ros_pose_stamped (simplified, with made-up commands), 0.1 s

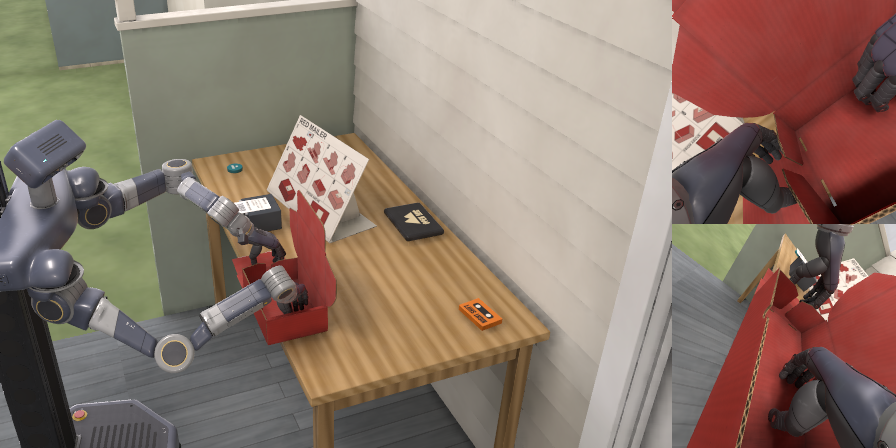R 633 -62 798, 21 1 -98, 8 100 3, 45, tips 14 17 124, 21 76 125, 4 77 125, -12 77 122, -28 79 109. L 576 137 833, 0 0 -100, -97 -23 0, 45, tips 15 -17 124, 21 -77 125, 4 -77 125, -12 -77 121, -27 -80 110. Base. Camera 547 -1663 2085, 11 84 -52, 99 -13 0
right_pose: {position: {x: 0.6328, y: -0.0617, z: 0.7984}, orientation: {x: 0.041, y: 0.994, z: 0.010, w: 0.104}}
right_gripper: {position: 0.0449}
right_thumb: {thumb_x: 0.0137, thumb_y: 0.0168, thumb_z: 0.1243}
right_index: {index_x: 0.0210, index_y: 0.0764, index_z: 0.1253}
right_middle: {middle_x: 0.0039, middle_y: 0.0768, middle_z: 0.1249}
right_ring: {ring_x: -0.0125, ring_y: 0.0773, ring_z: 0.1218}
right_little: {little_x: -0.0278, little_y: 0.0795, little_z: 0.1093}
left_pose: {position: {x: 0.5759, y: 0.1367, z: 0.8327}, orientation: {x: -0.784, y: 0.620, z: 0.000, w: 0.001}}
left_gripper: {position: 0.0453}
left_thumb: {thumb_x: 0.0151, thumb_y: -0.0166, thumb_z: 0.1241}
left_index: {index_x: 0.0207, index_y: -0.0771, index_z: 0.1255}
left_middle: {middle_x: 0.0042, middle_y: -0.0766, middle_z: 0.1254}
left_ring: {ring_x: -0.0122, ring_y: -0.0772, ring_z: 0.1213}
left_little: {little_x: -0.0274, little_y: -0.0795, little_z: 0.1095}
base: {forward: 0.0000, left: 0.0000, turn_left: 0.000}

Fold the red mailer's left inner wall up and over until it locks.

right_pose: {position: {x: 0.6335, y: -0.0623, z: 0.7867}, orientation: {x: 0.041, y: 0.994, z: 0.016, w: 0.099}}
right_gripper: {position: 0.0454}
right_thumb: {thumb_x: 0.0186, thumb_y: 0.0167, thumb_z: 0.1252}
right_index: {index_x: 0.0209, index_y: 0.0767, index_z: 0.1255}
right_middle: {middle_x: 0.0040, middle_y: 0.0769, middle_z: 0.1249}
right_ring: {ring_x: -0.0125, ring_y: 0.0771, ring_z: 0.1218}
right_little: {little_x: -0.0277, little_y: 0.0791, little_z: 0.1093}
left_pose: {position: {x: 0.5773, y: 0.1359, z: 0.8321}, orientation: {x: -0.784, y: 0.620, z: 0.001, w: 0.000}}
left_gripper: {position: 0.0454}
left_thumb: {thumb_x: 0.0151, thumb_y: -0.0167, thumb_z: 0.1241}
left_index: {index_x: 0.0207, index_y: -0.0765, index_z: 0.1257}
left_middle: {middle_x: 0.0042, middle_y: -0.0767, middle_z: 0.1254}
left_ring: {ring_x: -0.0122, ring_y: -0.0773, ring_z: 0.1213}
left_little: {little_x: -0.0275, little_y: -0.0789, little_z: 0.1095}
base: {forward: 0.0000, left: -0.0001, turn_left: 0.000}
